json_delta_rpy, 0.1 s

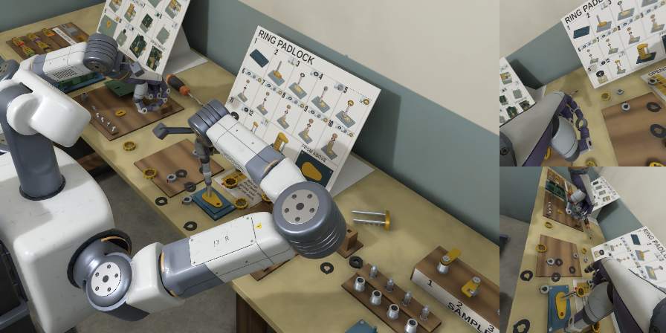R 417 -1 121, 4 1 -100, 57 82 3, 69, tips 15 -10 123, 15 103 124, 6 44 75, -10 40 66, -21 39 60. L 450 262 119, 3 -15 -99, -99 -17 0, 9, tips 18 -30 107, 18 -63 108, 6 -45 63, -10 -43 56, -22 -42 51. Base. Camera -173 -817 952, 51 57 -64, 76 -65 1

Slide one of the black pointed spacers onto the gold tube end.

{"right": {"position": {"x": -8.2, "y": 7.1, "z": -7.3}, "rotation": {"roll": 0.7, "pitch": 0.8, "yaw": 2.0}, "grip": 0.48, "thumb": {"thumb_x": 0.0, "thumb_y": 1.2, "thumb_z": -1.4}}, "left": {"grip": 0.00}}
